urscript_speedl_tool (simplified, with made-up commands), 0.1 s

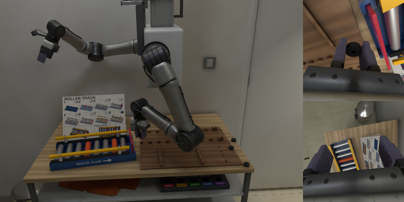R -590 271 1339, -50 87 -2, -3 0 100, 94. L -76 680 1185, 0 100 0, -88 0 48, 28. Base. Camera 810, -1 37 93, 100 3 0

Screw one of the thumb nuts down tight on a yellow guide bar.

right: speedl(in_tool([0.000, 0.000, 0.000, 0.00, 0.00, 0.00]), a=5)
right: rq_move(0)
left: speedl(in_tool([0.059, 0.234, -0.011, 0.01, -0.01, -0.66]), a=5)
left: rq_move(191)
set_base([0.000, 0.000, 0.00])
